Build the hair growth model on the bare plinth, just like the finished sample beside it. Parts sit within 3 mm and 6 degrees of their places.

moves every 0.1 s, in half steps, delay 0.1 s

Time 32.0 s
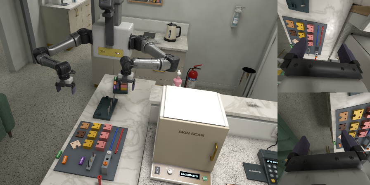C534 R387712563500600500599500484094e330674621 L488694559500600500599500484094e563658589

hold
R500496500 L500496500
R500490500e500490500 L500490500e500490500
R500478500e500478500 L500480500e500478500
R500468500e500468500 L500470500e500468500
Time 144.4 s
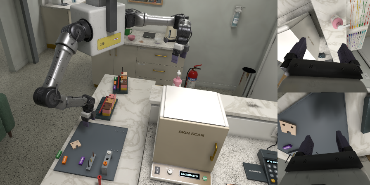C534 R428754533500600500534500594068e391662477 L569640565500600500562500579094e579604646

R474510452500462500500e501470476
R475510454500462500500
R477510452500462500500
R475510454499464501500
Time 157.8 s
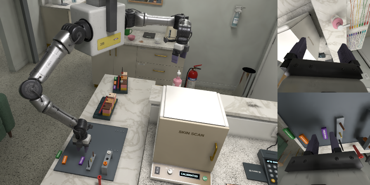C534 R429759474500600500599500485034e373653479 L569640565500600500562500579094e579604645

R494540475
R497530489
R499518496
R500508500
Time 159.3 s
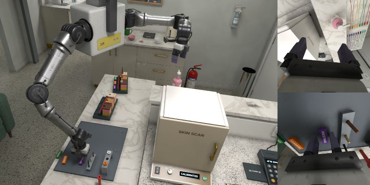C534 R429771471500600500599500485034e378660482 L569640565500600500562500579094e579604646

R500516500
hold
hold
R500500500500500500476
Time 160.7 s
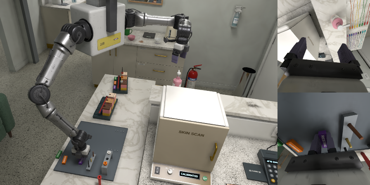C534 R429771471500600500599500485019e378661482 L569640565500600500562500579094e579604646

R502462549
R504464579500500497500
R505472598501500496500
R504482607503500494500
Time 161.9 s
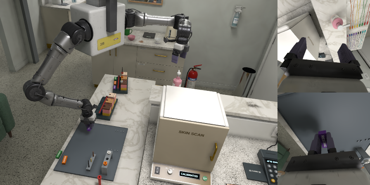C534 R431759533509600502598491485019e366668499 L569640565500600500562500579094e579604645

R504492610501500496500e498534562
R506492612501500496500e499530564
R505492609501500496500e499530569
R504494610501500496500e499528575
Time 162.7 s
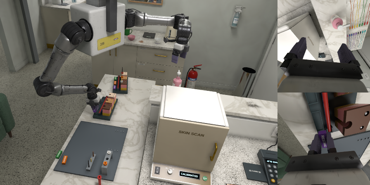C534 R433758580516599504598485485019e365681530 L569640565500600500562500579094e579604645

R500534537e513512532
R500530517
R501520504
hold
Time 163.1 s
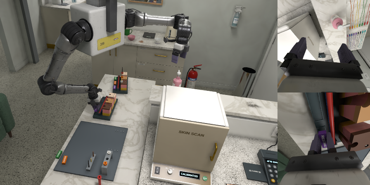C534 R433765587517598504597484484019e368684539 L569640565500600500562500579094e579604645

R499502499
hold
R500500500
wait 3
R501506501
R501510501500500497500
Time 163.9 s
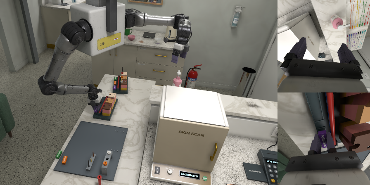C534 R433765587517598504597484484019e368684539 L569640565500600500562500579094e579604646

R501512501
R500510500
R497506497
R494502494499500501500
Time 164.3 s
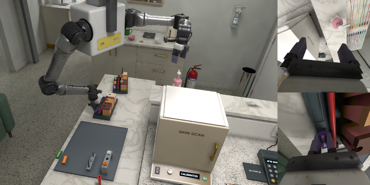C534 R434768587518598504597483484019e369684539 L569640565500600500562500579094e579604646

R494502497499498510500
R500504500497498517500
R503506500496500521500
R500506500496500521500
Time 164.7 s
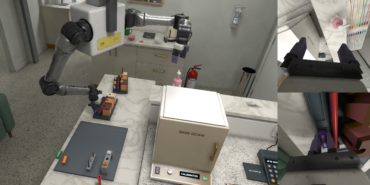C534 R433768586512599503598489485019e371685540 L569640565500600500562500579094e579604646

R501506501497500514500
R501506501497500509500
Re510504498
hold
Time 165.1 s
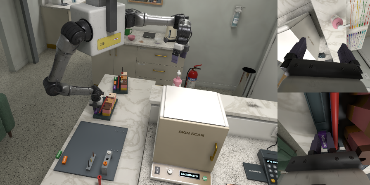C534 R433770587500600501599500486019e374687543 L569640565500600500562500579094e579604645

hold
R500500500
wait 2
R500500500500500500510
R500500500500500500506
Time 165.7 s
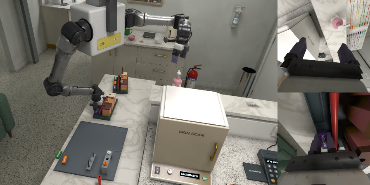C534 R433770587500600500599500486019e375687542 L569640565500600500562500579094e579604646

hold
hold
hold
hold
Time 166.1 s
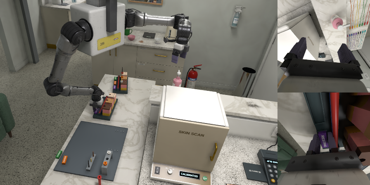C534 R433770587500600500599500486025e375687542 L569640565500600500562500579094e579604646

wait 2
R500490500
R500478497
R496462487
R491452472
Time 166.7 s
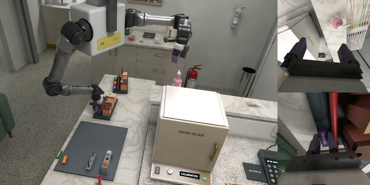C534 R433766586500600500599500486025e374687541 L569640565500600500562500579094e579604646

R484456442500498500500e471480444
R478468414500496500500e469474423
R475482397500496500500e471466415
R473492398500496500509e475462420
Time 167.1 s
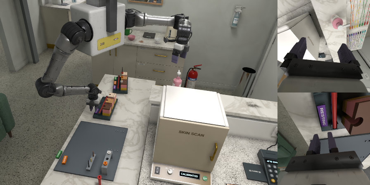C534 R428757569500600501599500488025e366680526 L569640565500600500562500579094e579604646

R473498398500496500500e479460421
R475502397499496499500e482458424
R473502396499496499500e485454427
R473502398500496500500e486452431
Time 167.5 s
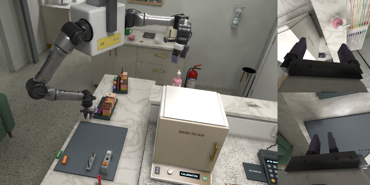C534 R423757546500600500600500491034e362671509 L569640565500600500562500579094e579604646

R473502398500496500500e491452435
R472502397500496500500e492450439
R472502397500496500500e495450442
R472504397500496500500e498450448
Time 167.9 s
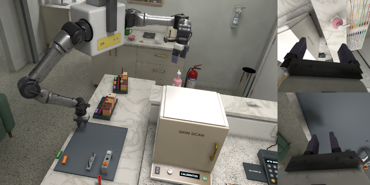C534 R417758523500600500600500494034e360660495 L569640565500600500562500579094e579604646

R473502398500496500500e501452453
R473502398499496501500e502456458
R473502398499496501500
R472502397500496500500
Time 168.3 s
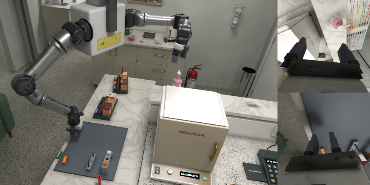C534 R411758501500600500600500497034e361650485 L569640565500600500562500579094e579604646

R473504398500496500500
R475508403500496500500
R476514413500496500500
R479518424
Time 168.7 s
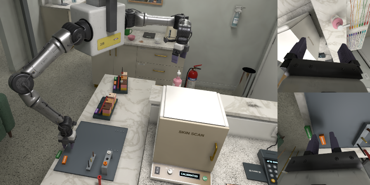C534 R405760479500600500600500500034e363644480 L569640565500600500562500579094e579604646

R485524444499498499500
R491526461
R494524480500498500500
R499516493
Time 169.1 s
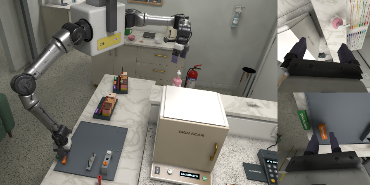C534 R403765470501600500600499501034e365646479 L569640565500600500562500579094e579604645

R499508499
hold
hold
hold
hold
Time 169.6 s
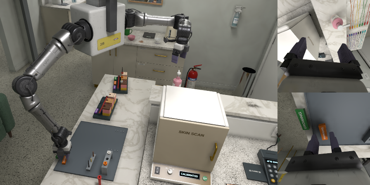C534 R403766470500600500600500501034e366648480 L569640565500600500562500579094e579604645

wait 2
R500508500
R500516500
R500526503
R499530501499500501500
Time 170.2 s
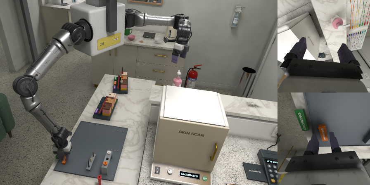C534 R403768470501600500600499501034e366649480 L569640565500600500562500579094e579604645

R500524500
R500516500
hold
R500502500
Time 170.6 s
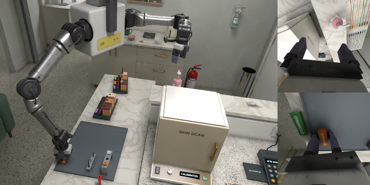C534 R403773470500600500600500502034e369654482 L569640565500600500562500579094e579604646

R500500497500500500477
hold
hold
hold
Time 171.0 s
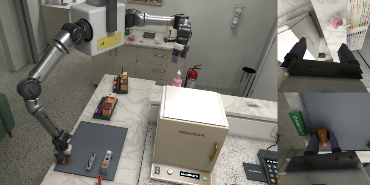C534 R403774470500600500600500501034e369654482 L569640565500600500562500579094e579604645

hold
hold
hold
hold
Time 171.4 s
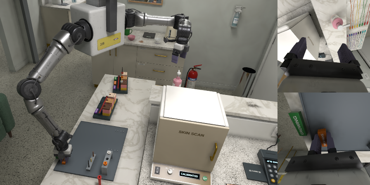C534 R403774470500600500600500502019e369654482 L569640565500600500562500579094e579604645

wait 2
R499488501
R500478506
R506468523
R513462547501502499500e482472493
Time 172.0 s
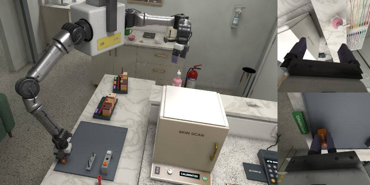C534 R403769472500600500600500502019e366651481 L569640565500600500562500579094e579604645

R518466573501502496500
R524474593501502496500
R527486607501504496500
R528492606501504496500
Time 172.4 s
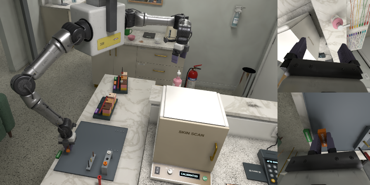C534 R407764488502600500600498500019e363648482 L569640565500600500562500579094e579604645

R527494604501504496500
R527494604503504497500
R527494607503504497500e495536540
R527494607501504496500e496538544
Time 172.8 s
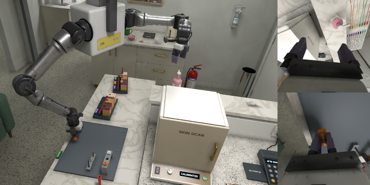C534 R413762511505600501600495497019e359655491 L569640565500600500562500579094e579604646

R527494607501504496500
R528496606501504496500
R527496604501504496500
R525494606501504496500
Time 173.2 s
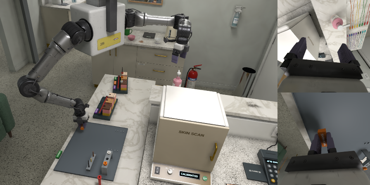C534 R419761535508600502599492493019e358664502 L569640565500600500562500579094e579604646

R525494606501502496500e505540566
R528494606501502496500e509540568
R528494606501504496500e511538575
R527494607501504496500e511534580
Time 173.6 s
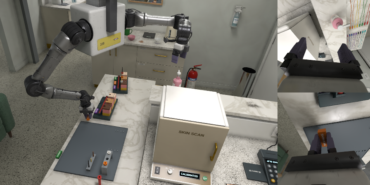C534 R425760558512599503599489491019e359673518 L569640565500600500562500579094e579604645

R525494606501504496500e512530582
R527496604501504496500e516526583
R527498604503504497500e518522585
R527500604503504497500e522520583
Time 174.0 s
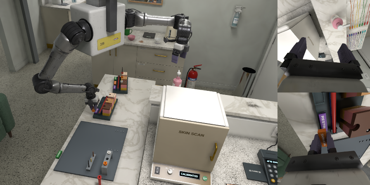C534 R431759582515599503598486488019e361679536 L569640565500600500562500579094e579604645

R522506595501502496500e523516576
R519512580501502496500e525512566
R515520559e525510549
R510526541501502499500e523508534
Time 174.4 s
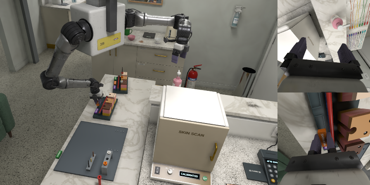C534 R435761602517598504598483486019e367683553 L569640565500600500562500579094e579604645

R506524520
R501518507
hold
hold
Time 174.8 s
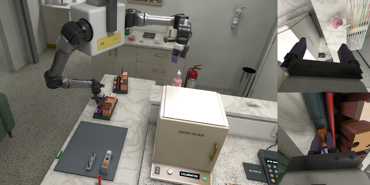C534 R436765606518598504597483485019e370684558 L569640565500600500562500579094e579604645

hold
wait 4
R500506500
R500512500499500499500
R500514500
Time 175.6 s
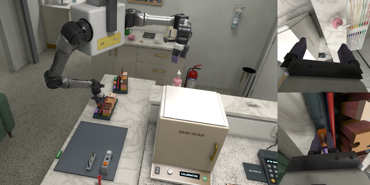C534 R436766605518598504597483485019e371684558 L569640565500600500562500579094e579604646

R500512500
R497506497
R496502496501500501500
R494502497500500508500
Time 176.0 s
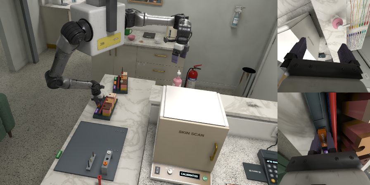C534 R436768605518598504597482485019e371685558 L569640565500600500562500579094e579604646

R499504499497500517500
R500504500496500521500
R501506501495500520500
R501506501496500516500
